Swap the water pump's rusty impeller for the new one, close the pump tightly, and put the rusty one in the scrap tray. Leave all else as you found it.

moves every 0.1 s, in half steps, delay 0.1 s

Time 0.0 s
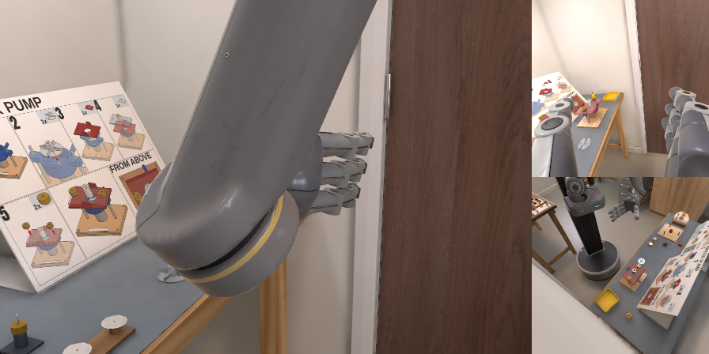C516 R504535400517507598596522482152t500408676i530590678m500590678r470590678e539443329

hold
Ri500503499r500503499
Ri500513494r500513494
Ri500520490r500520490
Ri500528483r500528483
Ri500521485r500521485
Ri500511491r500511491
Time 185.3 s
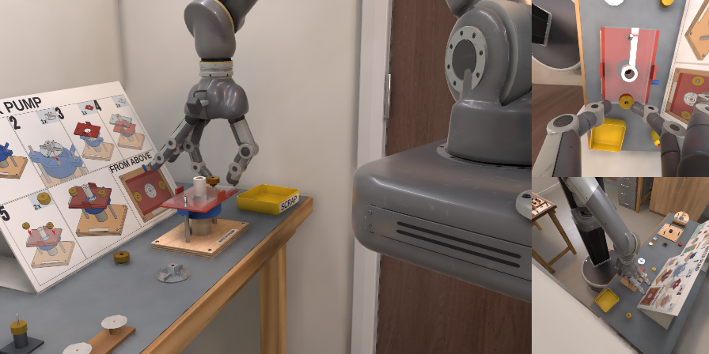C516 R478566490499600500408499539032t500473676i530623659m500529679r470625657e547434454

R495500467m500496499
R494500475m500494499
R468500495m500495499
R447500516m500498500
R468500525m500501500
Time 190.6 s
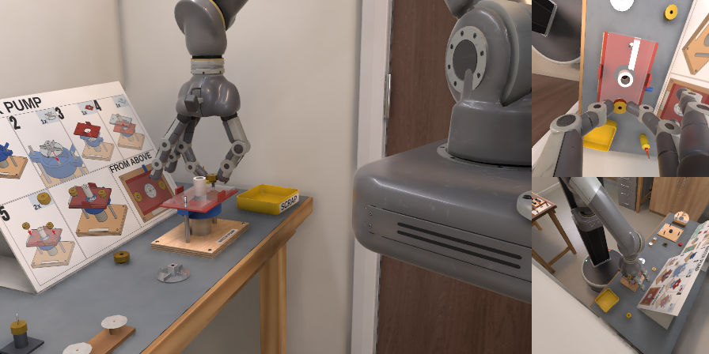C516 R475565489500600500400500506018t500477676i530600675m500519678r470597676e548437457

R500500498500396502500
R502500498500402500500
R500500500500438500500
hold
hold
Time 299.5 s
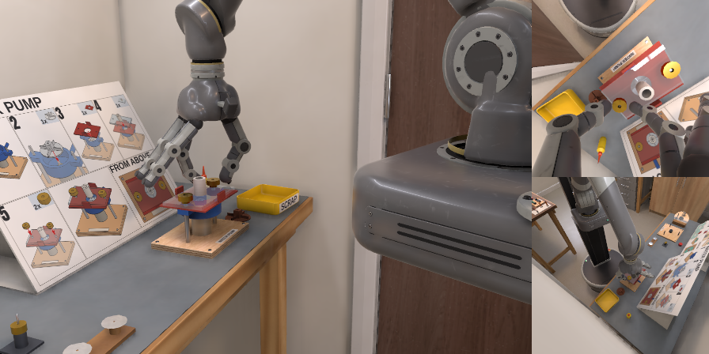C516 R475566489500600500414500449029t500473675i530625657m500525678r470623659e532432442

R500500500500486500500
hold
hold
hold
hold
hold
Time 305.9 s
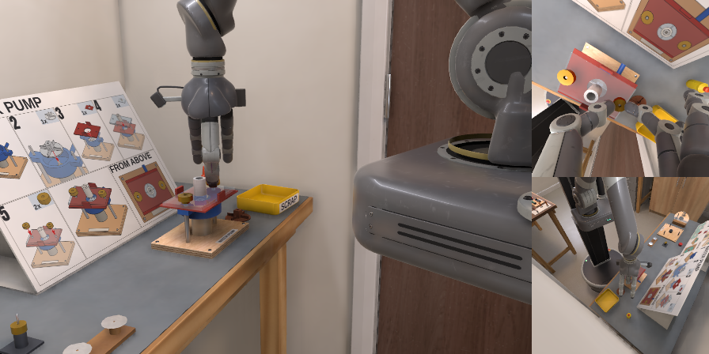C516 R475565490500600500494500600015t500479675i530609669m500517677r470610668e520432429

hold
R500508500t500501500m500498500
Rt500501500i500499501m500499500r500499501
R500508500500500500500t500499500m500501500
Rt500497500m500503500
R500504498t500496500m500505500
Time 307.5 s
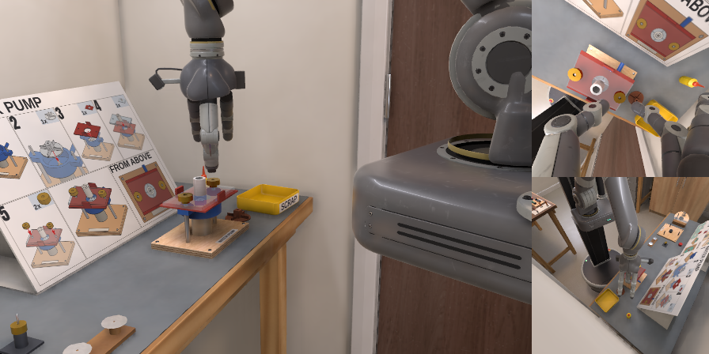C516 R475557489500600500493500600036t500469676i530625657m500529678r470624657e523429426

Rt500497501m500502501
Rt500484505m500516505
Rt500462505m500537505
Rt500448501m500550501
Rt500453495m500545495
Rt500471494
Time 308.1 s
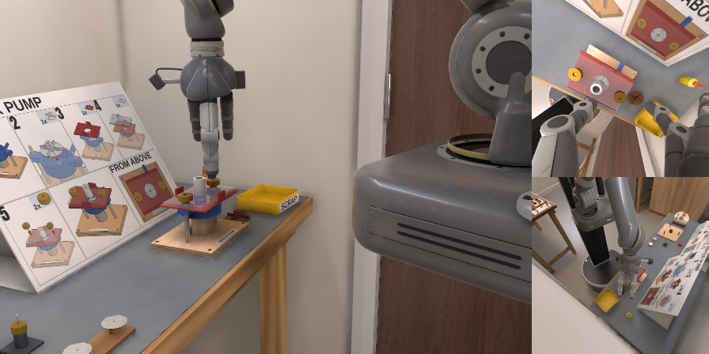C516 R475557489500600500493500600102t500438682i530624657m500563684r470625657e523429426

Rt500485495
hold
hold
R502500502500496500500t500506499m500492500
R505500507500490500500t500511499m500488500
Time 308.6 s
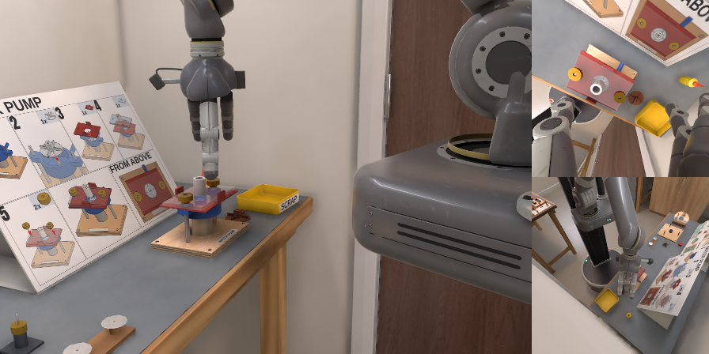C516 R475557490500600500492500600152t500408676i530624657m500590678r470625657e523429426

R508500511500480500500t500511500m500489500
R510500516500470500500t500509499m500489499
R513500520500464500500t500508500m500489500
R517500523500460500500t500507500m500489500
R517504523500462500500t500506500m500488500
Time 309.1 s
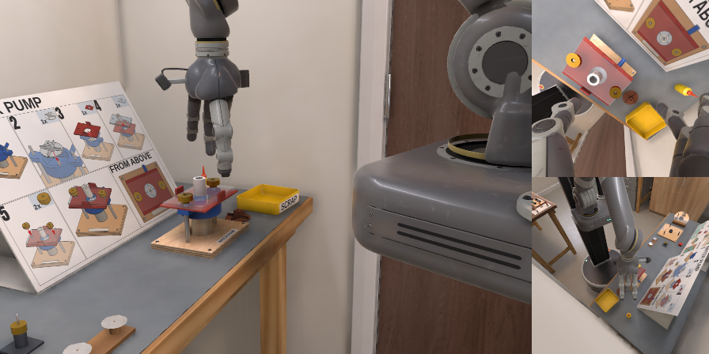C516 R478557493500600500471500596125t500423676i530624657m500571678r470625657e524429429

R515506521500464500500t500507500m500488500
R512512516500468500500t500507500m500488500
R510518514500474500500t500508499m500488500
R507524509500480500500t500509499m500488498
R505526509500484500500t500509500m500488493
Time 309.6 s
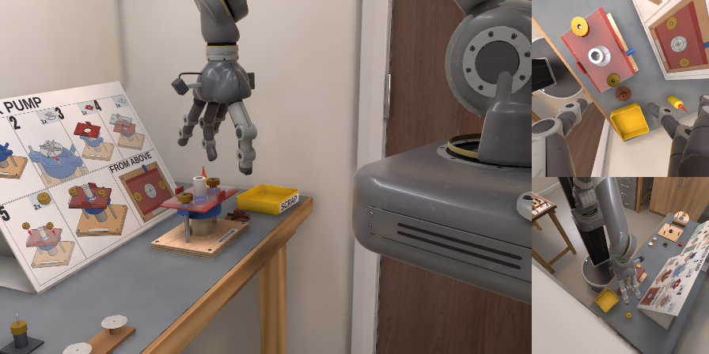C516 R481560498500600500442500581097t500433676i530625657m500554678r470625657e526431434

R505528507500484500500t500509500m500488487
R505526507500484502500t500510500m500488485
R507528507500484502500t500510500m500489489
R507528507500484500500t500510498m500490494
R505528507500484500500t500512491m500491498
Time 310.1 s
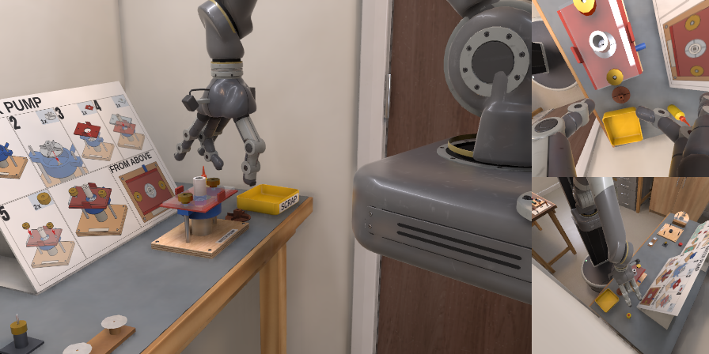C516 R483568500500600500429500571064t500446676i530625657m500533662r470625657e526434439

R505526507502484500500t500512487m500495500
R505526509502484500500t500512484m500495500
R505526507500484500500t500511489
R505528507500484500500t500508494
R507528507500484500500t500506499
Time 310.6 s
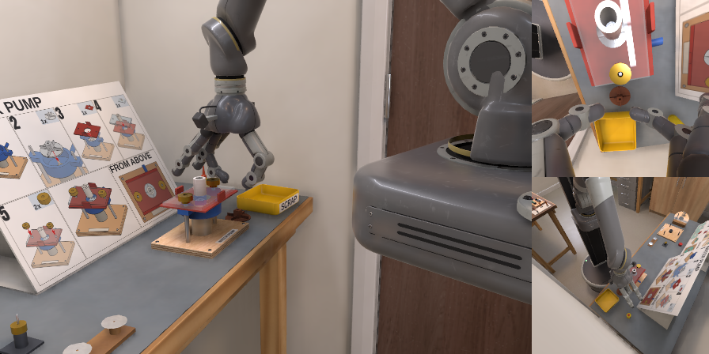C516 R484575502500600500419500559035t500465659i530625657m500524660r470625657e525437444

R505524507500484500500t500505500
R503520507500488500500t500506501
R501514504500492500500t500504500i500499501m500498499r500499501
R502508502502494500500i500501500m500499500r500501500
R502504500i500499501m500497499r500499501
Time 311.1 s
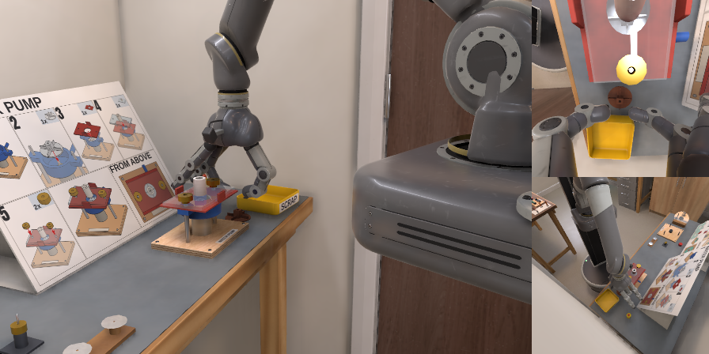C516 R485581504500600500412501548026t500473658i530624657m500523660r470625657e524441448

Rt500504498i500495504m500493497r500495505
Rt500501500i500499500m500499500r500499500
Ri500505496m500503502r500502498
Ri500509492m500505502
Ri500505496
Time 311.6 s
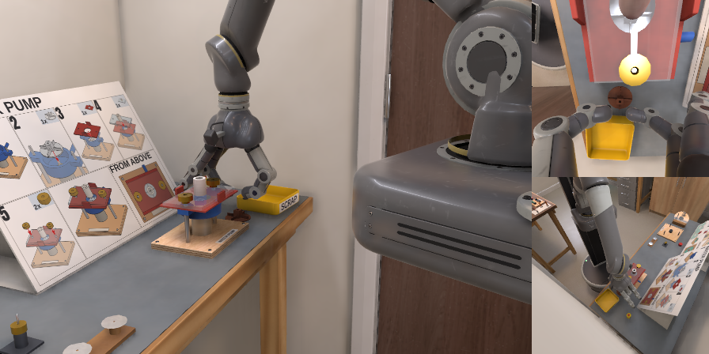C516 R485582504500600501412500547021t500475657i530619662m500520659r470622659e524441448

Ri500503497
Ri500500499
hold
hold
R500504500498500502500
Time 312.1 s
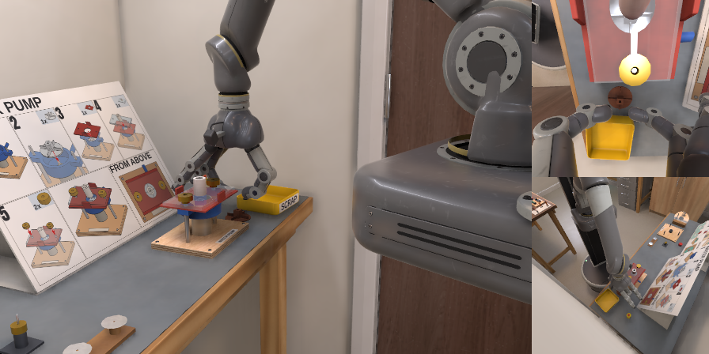C516 R485582504500600501412500547024t500475658i530624657m500523660r470624657e524440448

R500510502i500501500
R500518502i500500501
R498522500i500500501
R498522500
R500520500
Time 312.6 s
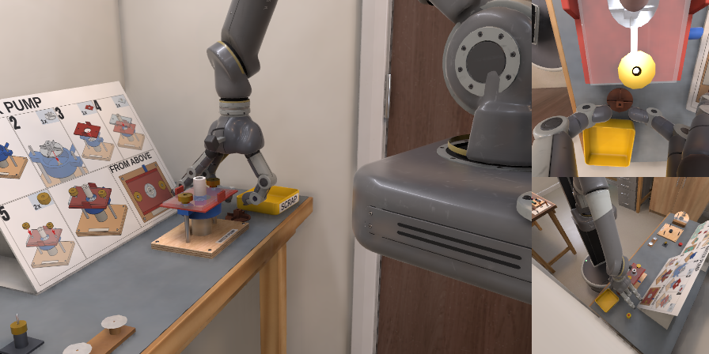C516 R485585504500600499412500547024t500475658i530625657m500523660r470624657e523443451

R500514500i500501499
R500508500
R500504500
hold
hold
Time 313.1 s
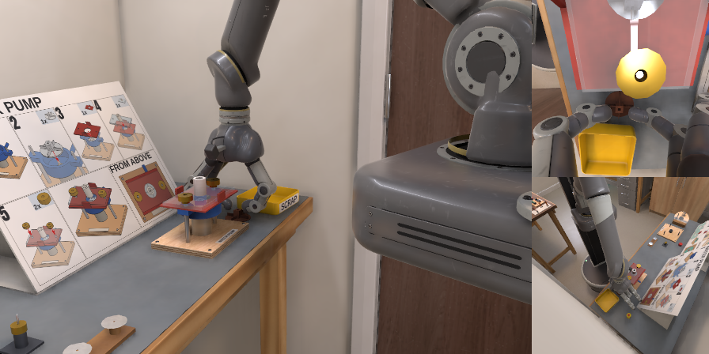C516 R485589504500600500412500547024t500475658i530623658m500523660r470624657e522445452

hold
Rt500505500m500495500
hold
Rm500495500
Rt500503500m500495500
Rt500503500m500495500
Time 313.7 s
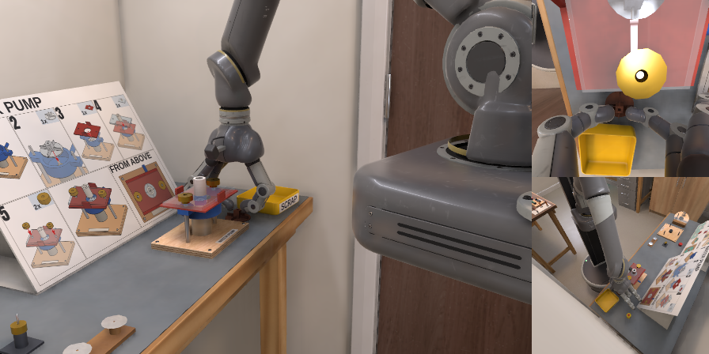C516 R485589504500600500412500547014t500479658i530623658m500517660r470624657e522445452

Rt500503500m500495500
Rt500504500m500495500
Rt500504500m500495500
Rt500504500m500495500
Rt500500499m500499499
Rt500502498i500499500m500496497r500496503
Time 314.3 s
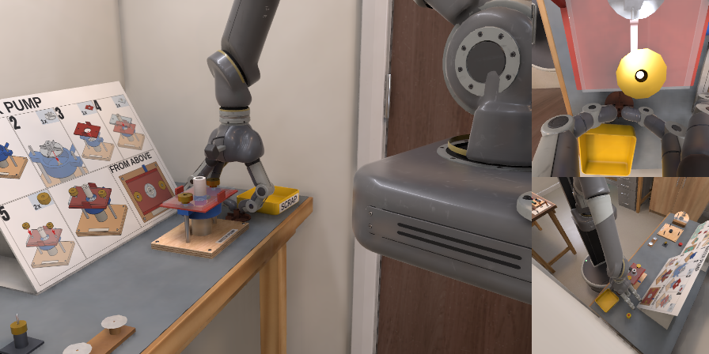C516 R485589504499600500412500547005t500483659i530623658m500511661r470624657e522444452

Ri500495504m500495496r500493506
Rt500503498i500493506m500494497r500492506
R500498500i500495504r500492506
R500494500i500497502r500492506
R500488500i500497502r500492505
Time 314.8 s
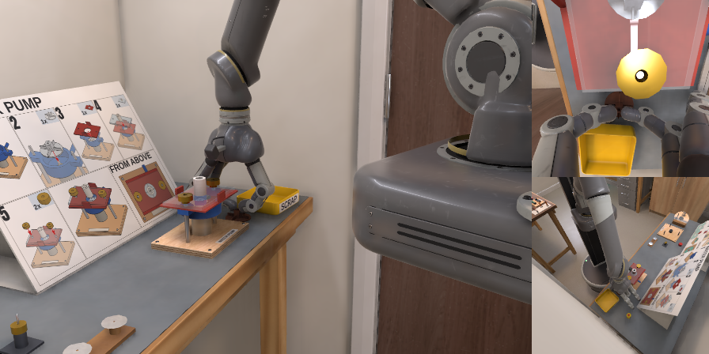C516 R485589504500600500412500547005t500483658i530614666m500511660r470615665e523444452

R500480500500496500500i500497502r500492505
R500468500500490500500i500496503r500492505
R505454505500476500500i500496503r500493504
R512444514500460500500i500498501r500494504
R526448530500446500500i500501499
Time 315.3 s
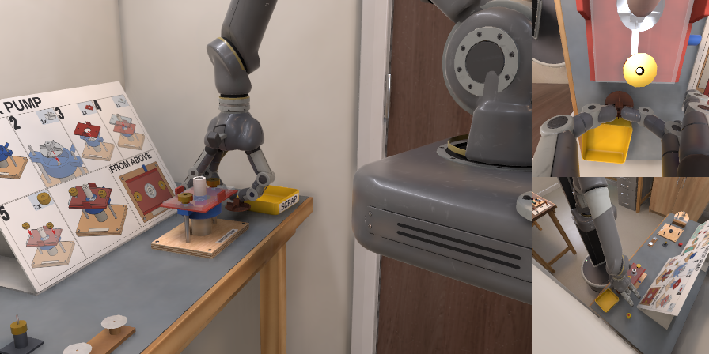C516 R486580505499600500406500534005t500483658i530609670m500511660r470603672e528439449

R539462551500436500500
R549482562498434500500i500498501
R554502567498440500500
R546514556500454500500
R530514539500468500500i500496502
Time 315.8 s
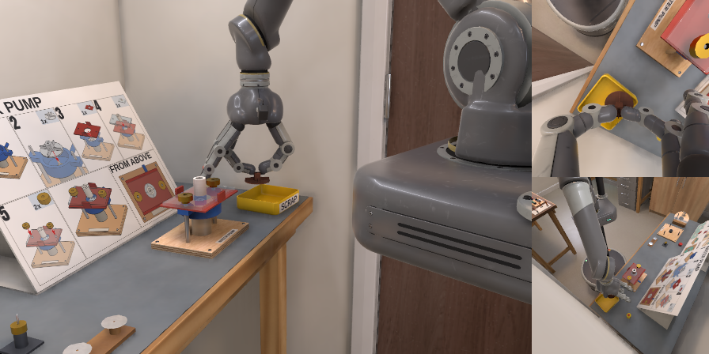C516 R496574518500600499402499482005t500483658i530608670m500511660r470601674e538440456

R517508521502482500500
hold
Ri500496502
hold
R500500502
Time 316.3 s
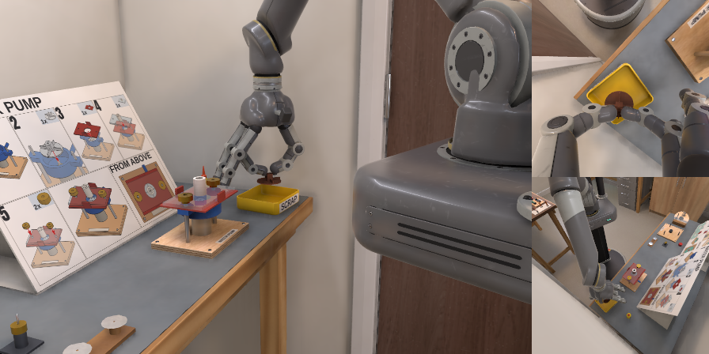C516 R501576523499600500406499466005t500483658i530603672m500511660r470601674e541442460

hold
R500500500
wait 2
R500504498500500498500
R500512498
R498522498
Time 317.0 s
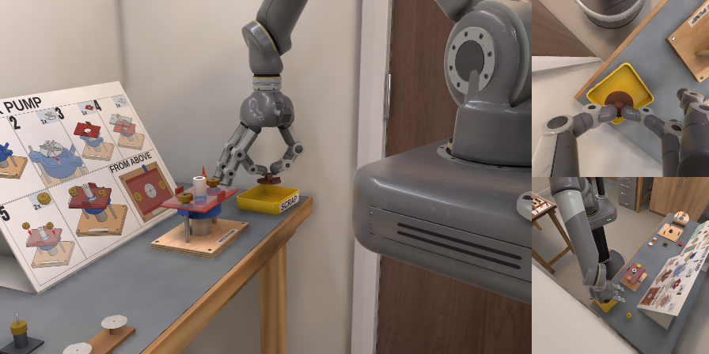C516 R501576523500600500406500467005t500483658i530601674m500511660r470601674e540443461

R500526498
R500524498
R500520498
R500518498
R500516498
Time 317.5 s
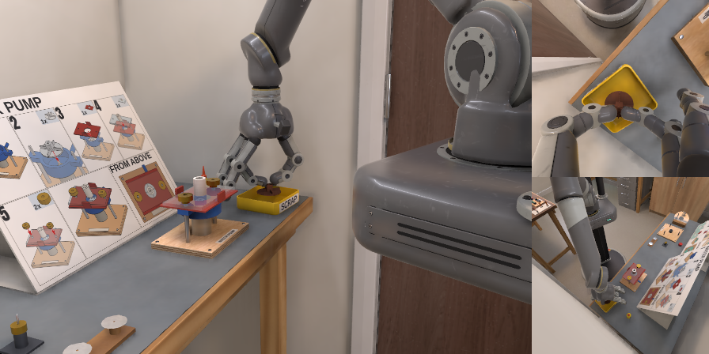C516 R501582523500600500406500467005t500483658i530601674m500511660r470601674e539445463

R500514500
R500514500
R500514500
R500514500
R500510500
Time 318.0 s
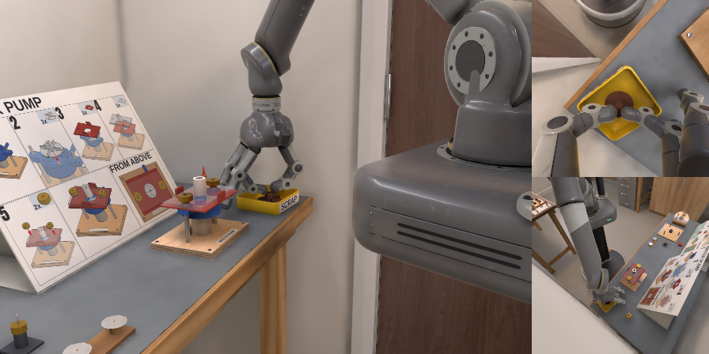C516 R501587523500600500406500467005t500483658i530601674m500511660r470601674e538448465

R500506500
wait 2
Rt500503499m500495498
Rt500501499m500498499
R500500500500502500500t500499500m500501500
Rt500498500m500503500
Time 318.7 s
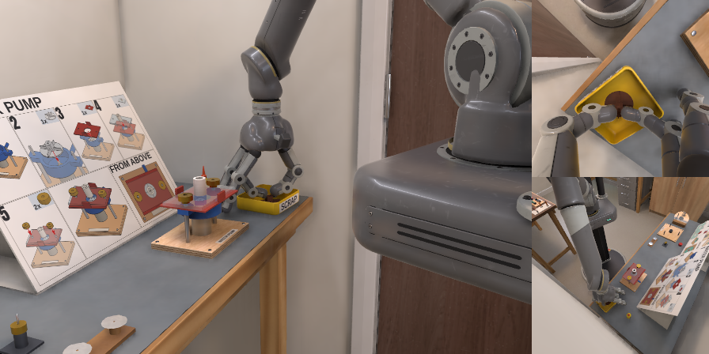C516 R501588523500600500406500467005t500482658i530601674m500511661r470601674e538448465

R500498500500500500500t500496500m500504500
R500492500500498500500t500490500i500510494m500512500r500510494
R500484500t500483501i500516490m500518500r500516490
R500478500t500481506i500516489m500524508r500516489
R502474498t500478515i500514490m500526517r500513490
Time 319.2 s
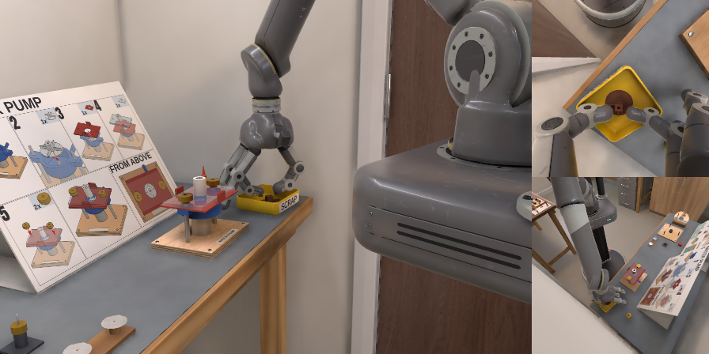C516 R501586523500600500406500467025t500474658i530609669m500522660r470609669e538447464

R502468498502500500500t500474516i500509493m500522514r500509492
R503460494508500503500t500482511i500506495m500517509r500507494
R506452489513500508500
R509442481521500511500i500503497
R512436478526500514500i500504496m500501500
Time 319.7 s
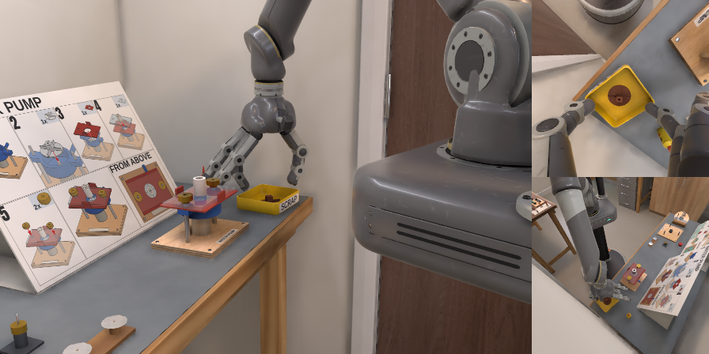C516 R501576522497600506406499467088t500443676i530621660m500555678r470624657e542439458

R512432474530500515500t500500499i500505496
R514432474530500517500
R514432474530500517500i500503497
R514434474530500515500
R512440476528500515500
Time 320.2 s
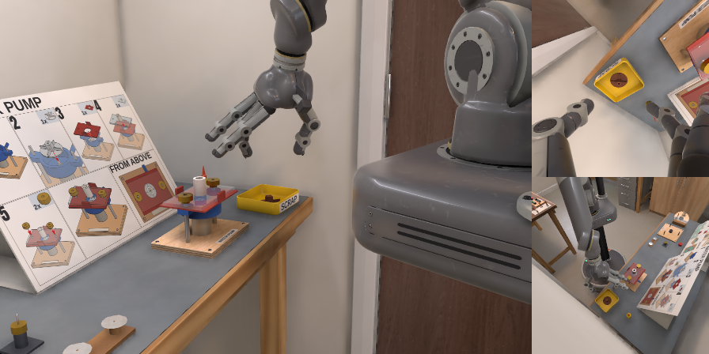C516 R505556515481592535406494466089t500442676i530625657m500555678r470624657e553420430

R509450479524500512500
R508464487517500509500
R503478492509498505500
R502492498504500503500
R502498502502500500500
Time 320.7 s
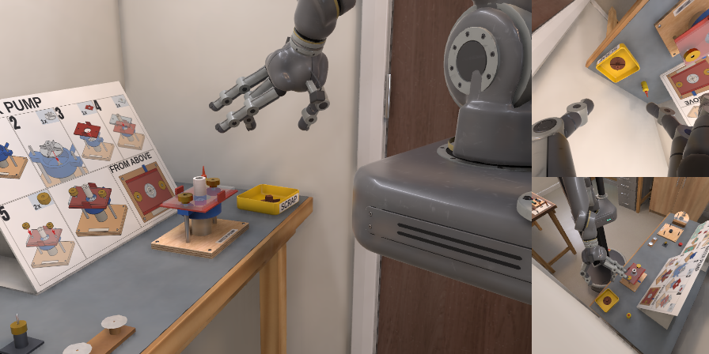C516 R507545511474583550407492464090t500442676i530625656m500555678r470624657e557416418

hold
R500500500
hold
hold
hold
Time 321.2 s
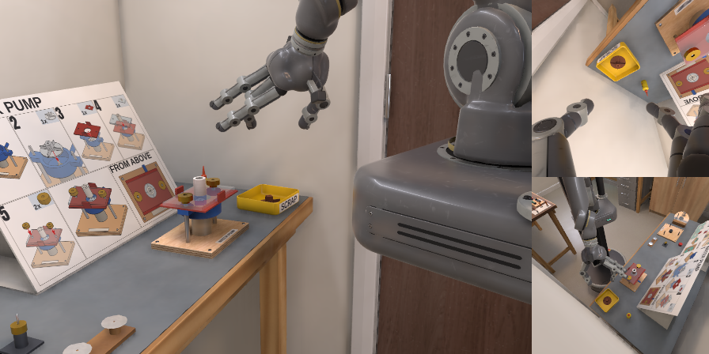C516 R507545511473582550407492464090t500442676i530625656m500555678r470624657e557416418

hold
hold
hold
hold
hold
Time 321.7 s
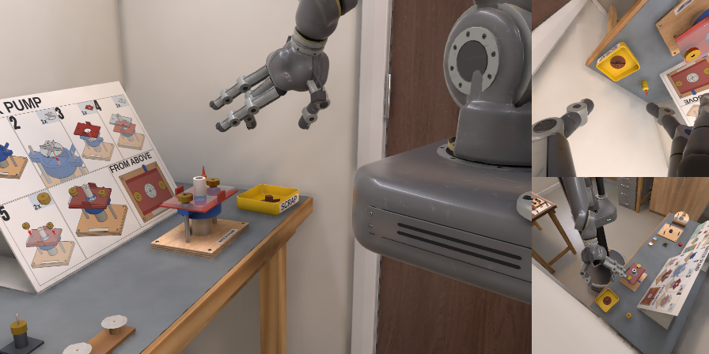C516 R507545511473582550407492464090t500442676i530625656m500555678r470624657e557416418

done
